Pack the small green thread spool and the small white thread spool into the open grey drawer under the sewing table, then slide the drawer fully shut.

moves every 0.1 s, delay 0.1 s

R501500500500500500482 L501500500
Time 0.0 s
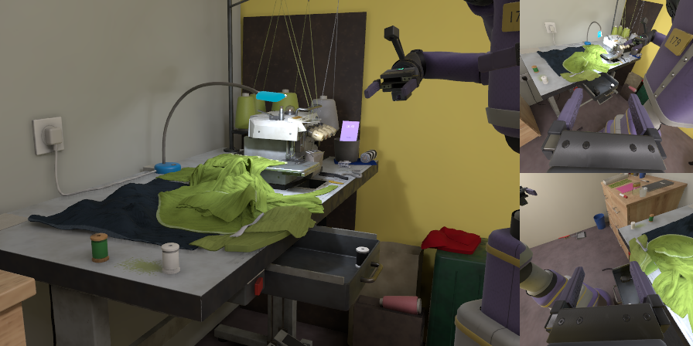C512 R563514506445529422421510560068e628499503 L569499393467517593594495535068e638504358

R490504493510494501500
R474510483527484502500
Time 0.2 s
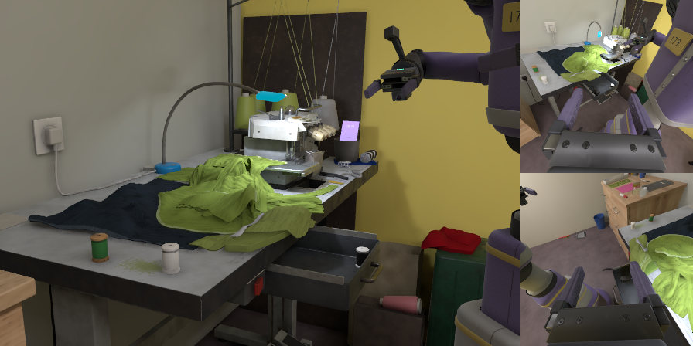C512 R562515506445531422420509559068e628499503 L569499393467517593594495535068e638504358

R462512476539478506500
R456510475544476512500
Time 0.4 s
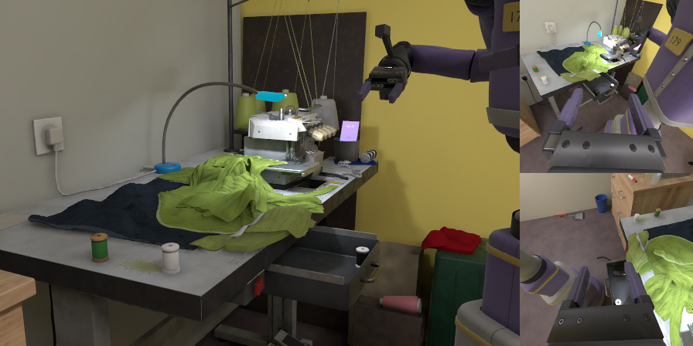C512 R555518501456549424412493547050e625499506 L569499393467517593594495535068e638504358

R452505474544475519500
R447499473543475526500 L501499500
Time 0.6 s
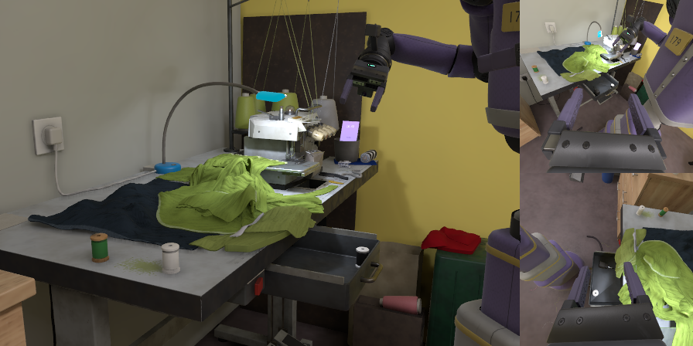C512 R545520495463568436407472524050e618499512 L569499393467517593594495535068e638504358

R444493471541475532500
R442489469539474535500
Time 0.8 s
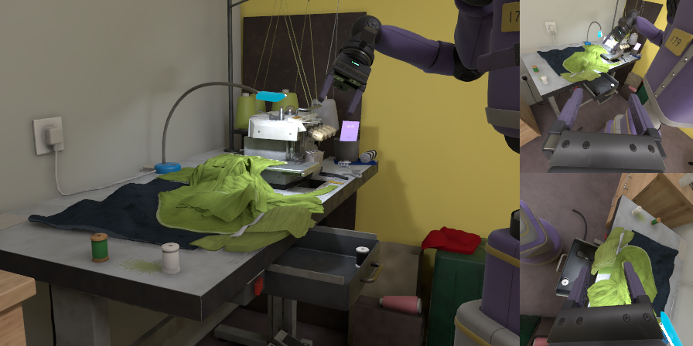C512 R533520489459578452414450493050e608498517 L569499393466517593594495535068e638504358

R442490471538475536500
R444492475537477535500
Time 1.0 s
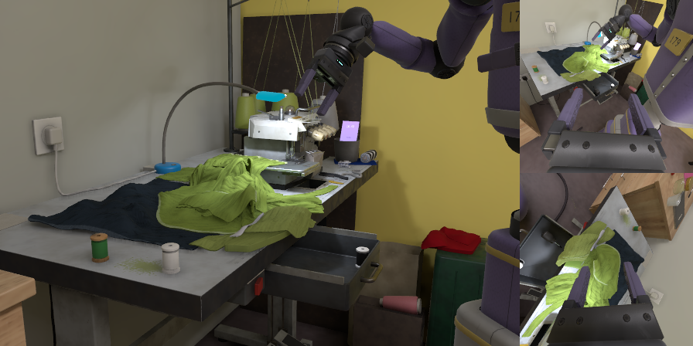C512 R519518482447577465433437461050e597497520 L569499393466517593594495535068e639504358

R448496482538478534500
R452499489540479534500e469503490
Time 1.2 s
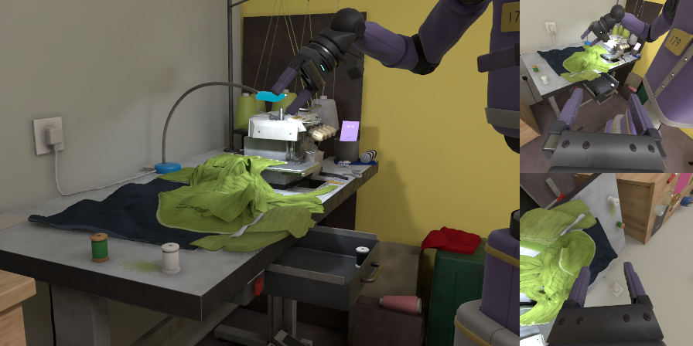C512 R507517477433570476459438433050e585495521 L569499393466517593594495535068e639504358

R457500492541480534500
R463500492541480533500
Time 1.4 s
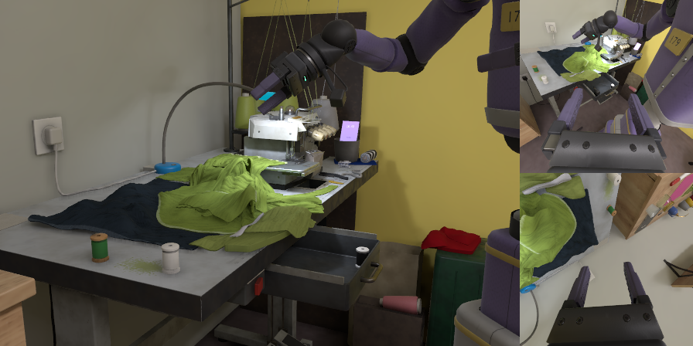C512 R496518475420557484485455412050e578495519 L569499393466517593594495535068e639504358

R467498491542479533500
R469495489542479533500
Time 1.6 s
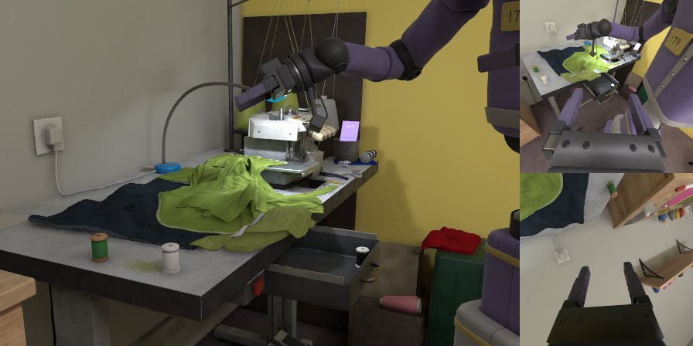C512 R488518473410541486507483402050e575498516 L569499393466517593594495535068e639504358

R469494486542478531500
R467493485544477529500
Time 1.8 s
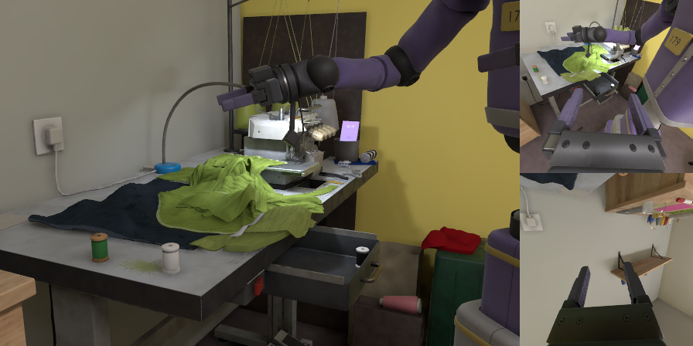C512 R481517471404523481523518404050e573501512 L569499393466517593594495535068e639504358

R463491484545477526500
R459489484547477523500
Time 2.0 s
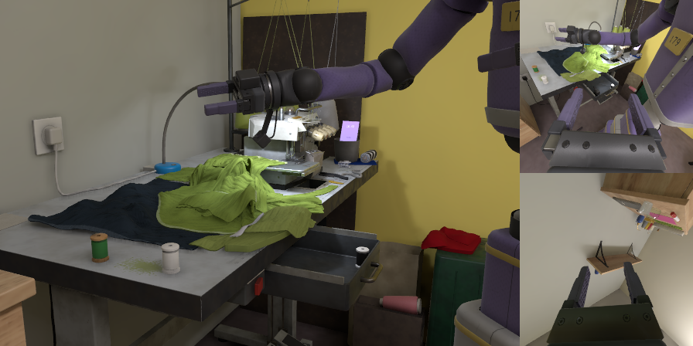C512 R473515467405510470531554421050e569502508 L569499393466517593594495535068e639504358

R458486485548478519500
R460481486550479515500
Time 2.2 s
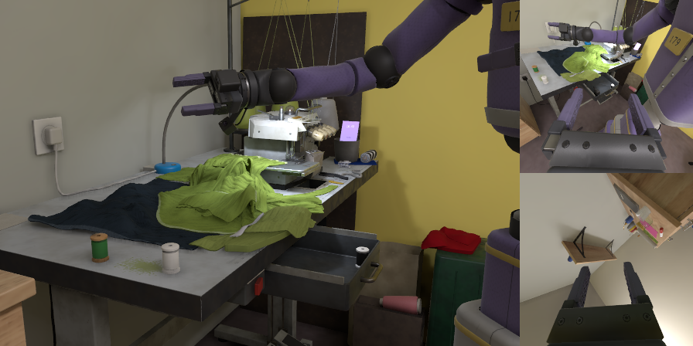C512 R463513463410508457530582451050e561501503 L569499393466517593594495535068e639504358

R465477488551480512500e455456480
R472475491553482509500e461454476
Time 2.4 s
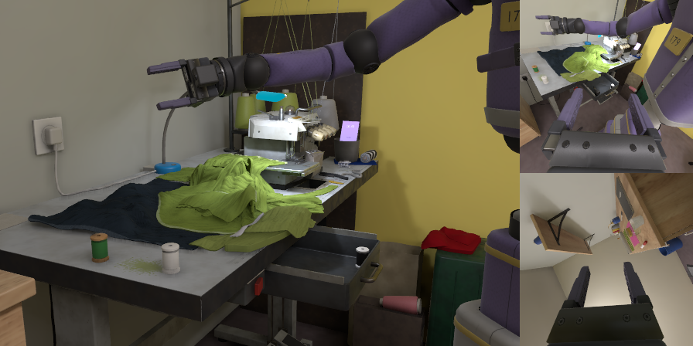C512 R454508460416516448525596490050e550494499 L569499393466517593594495535068e639504358

R480474491554484508500
R486474490555485508500
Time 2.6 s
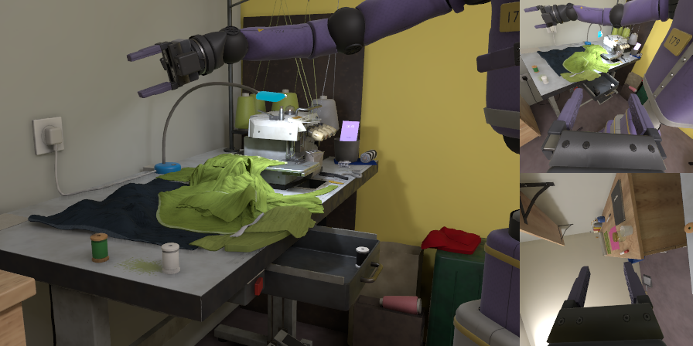C512 R448504457422532446517593531050e542484494 L569499393466517593594495535068e639504358

R490472488555487509500
R493468487554490511500
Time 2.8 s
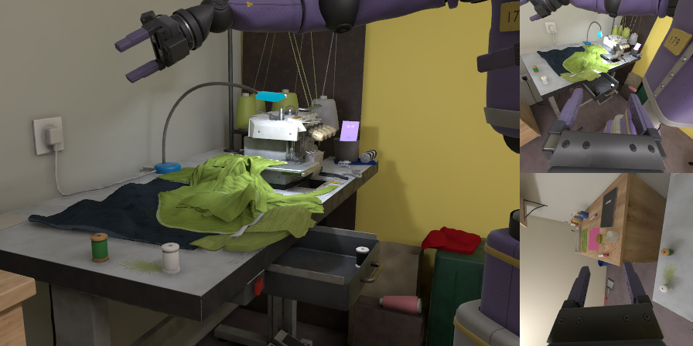C512 R445498455425548454505573568050e537475489 L569499393466517593594495535068e639504358

R494464487551492514500
R495459487548494516500
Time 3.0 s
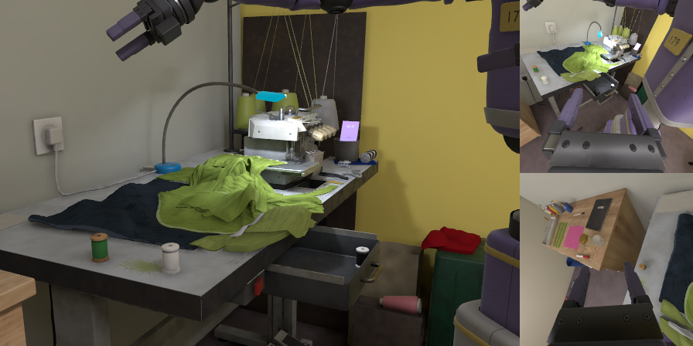C512 R443491452423556470494540591050e534467483 L569499393467517593594495535068e639504358

R497467490534497513500
R501484496515499506500
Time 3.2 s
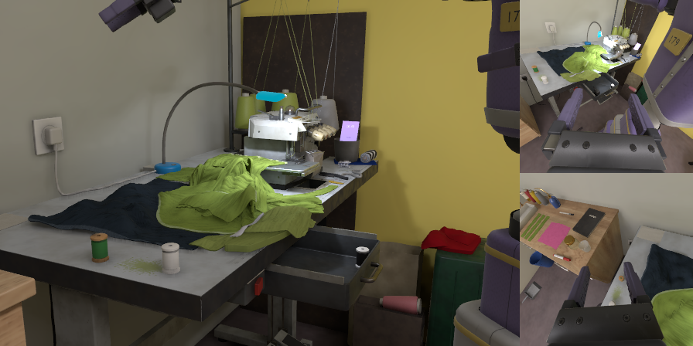C512 R441483449417554485487507599050e533461478 L569499393467517593594495535068e639504358

R503497500
hold
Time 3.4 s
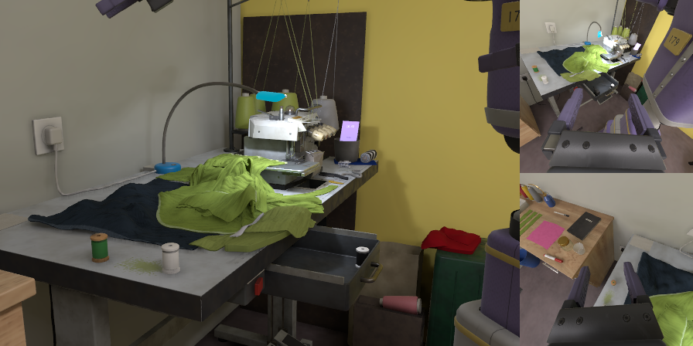C512 R441481448416553489487499599050e533459476 L569499393467517593594495535068e639504358

hold
hold
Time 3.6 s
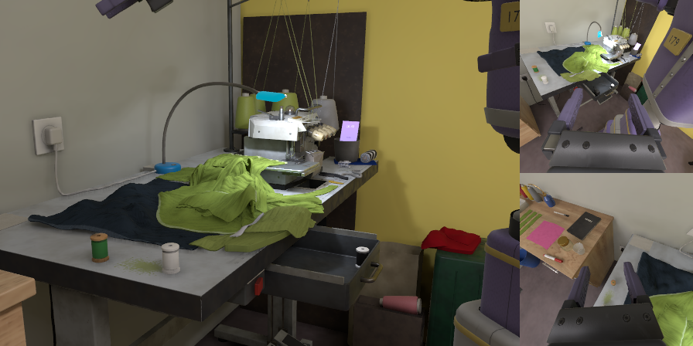C512 R441481449416553489487499599050e533459476 L569499393467517593594495535068e639504358

hold
R503502501 L501502500
R503506501e499509497 L501506500e497507499
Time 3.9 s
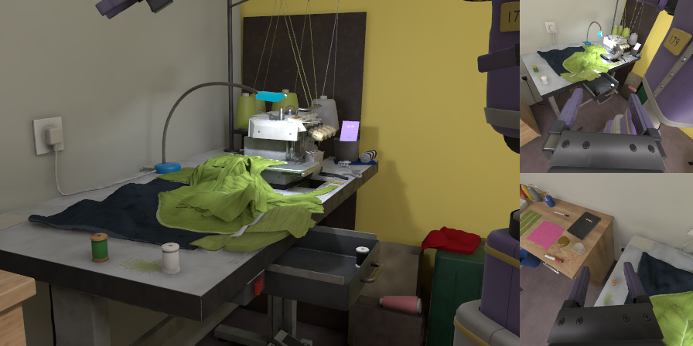C512 R441481449416553489487500599050e533459476 L569499393467517593594495535068e639504358

R503511500e499514498 L501510501e497512498
R503515501e498517499 L501514501e497516498
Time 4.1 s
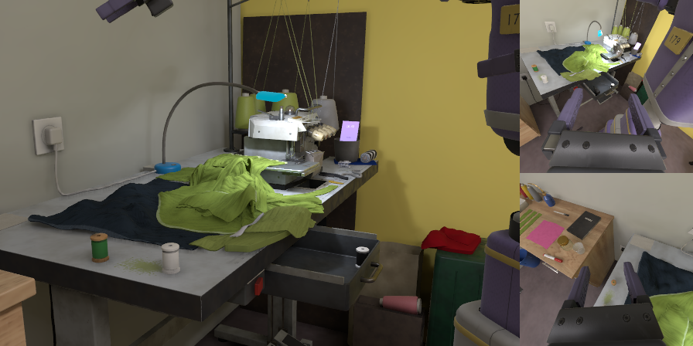C512 R441483449416553489487500599050e533460476 L569501393467517593594495535068e639505358

R503517501e498520499 L502517500e497519499
R503521501e498523500 L502521500e498521499
